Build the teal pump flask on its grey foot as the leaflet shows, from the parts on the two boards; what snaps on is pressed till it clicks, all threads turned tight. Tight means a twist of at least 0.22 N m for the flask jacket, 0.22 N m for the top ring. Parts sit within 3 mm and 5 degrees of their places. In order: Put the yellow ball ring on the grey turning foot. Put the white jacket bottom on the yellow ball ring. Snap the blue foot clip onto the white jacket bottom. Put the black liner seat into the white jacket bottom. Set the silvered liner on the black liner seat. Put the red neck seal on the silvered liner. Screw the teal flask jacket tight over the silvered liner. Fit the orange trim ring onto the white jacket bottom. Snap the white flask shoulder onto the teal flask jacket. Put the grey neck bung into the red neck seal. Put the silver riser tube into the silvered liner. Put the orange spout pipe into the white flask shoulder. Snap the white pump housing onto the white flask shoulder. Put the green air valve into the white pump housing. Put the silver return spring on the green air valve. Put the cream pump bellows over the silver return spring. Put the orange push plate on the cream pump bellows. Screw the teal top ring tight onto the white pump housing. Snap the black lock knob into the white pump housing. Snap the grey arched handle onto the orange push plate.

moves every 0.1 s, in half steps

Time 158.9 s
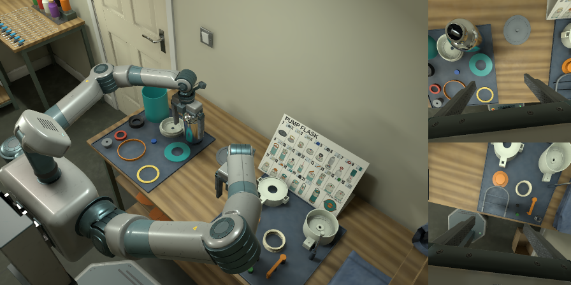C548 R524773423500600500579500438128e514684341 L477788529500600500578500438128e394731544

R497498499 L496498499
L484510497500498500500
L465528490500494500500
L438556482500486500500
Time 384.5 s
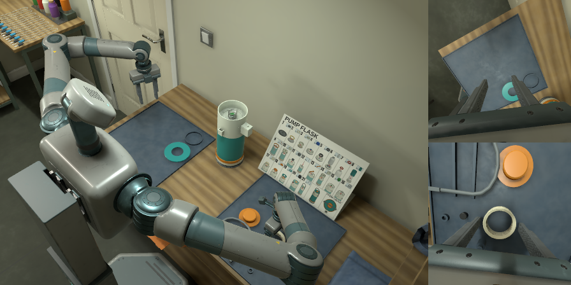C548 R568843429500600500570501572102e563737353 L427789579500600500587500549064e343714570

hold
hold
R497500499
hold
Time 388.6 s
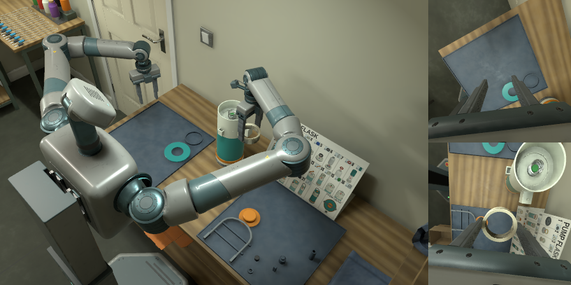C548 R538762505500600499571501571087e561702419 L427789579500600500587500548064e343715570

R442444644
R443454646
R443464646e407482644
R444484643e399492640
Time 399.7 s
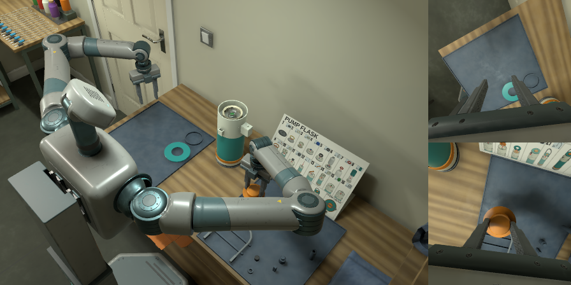C548 R546811465500600500580500439057e569722386 L427789579500600500587500549064e343715570

R485350574500518500500
R482358585500522500500
R482366596500524500500e482428598
R481376607500526500500e475428608
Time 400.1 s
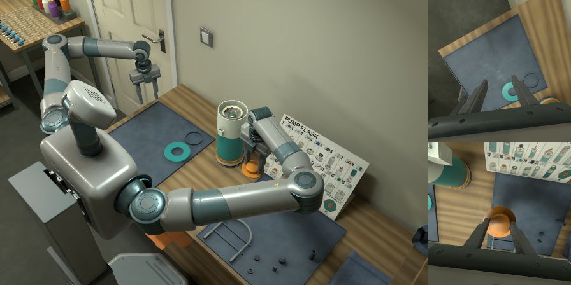C548 R544784479500600500571500430057e567710398 L427789579500600500587500549064e343715570

R477384616500528500500
R475394623500530500500
R475402629502532499500
R473412636502534499500
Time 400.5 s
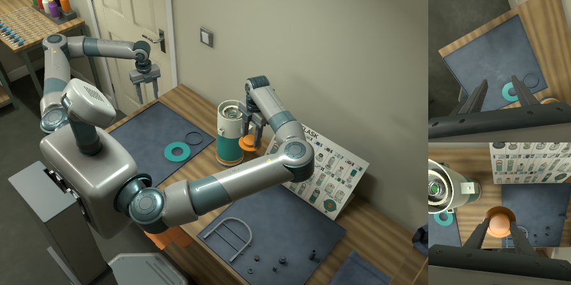C548 R541767499499600499559500419057e561700417 L427789579500600500587500548064e343715570

R473424642502536499500
R472438647502538499500e421466644
R472452651501538497500
R473474651501538497500
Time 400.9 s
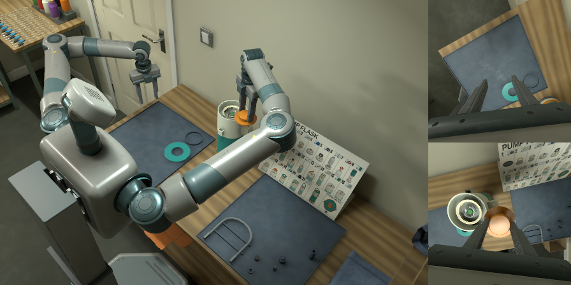C548 R537757520499600499543500410057e549694439 L427789579500600500587500548064e343714570

R475498642501536497500
R481526613504530499500
R486544578504520499500
R495538539503512497500
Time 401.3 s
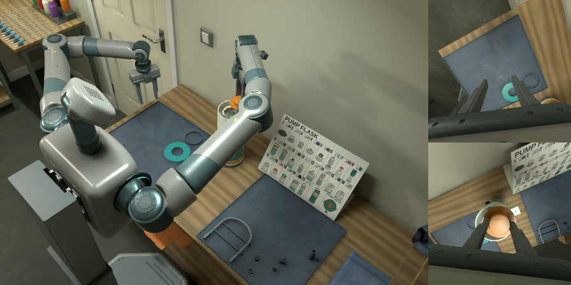C548 R532758544499600499524499403057e536697458 L427789579500600500587500549064e343714570

R500524515
hold
hold
hold
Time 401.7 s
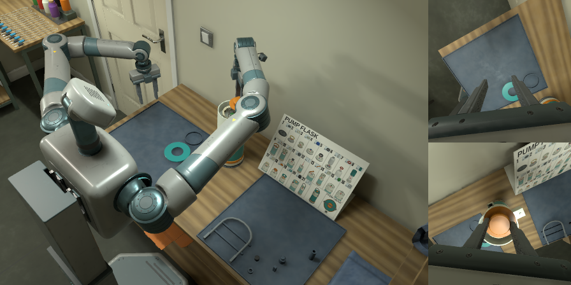C548 R532761546500600500522500402057e534699460 L427789579500600500587500548064e343714570

hold
hold
hold
R502498493
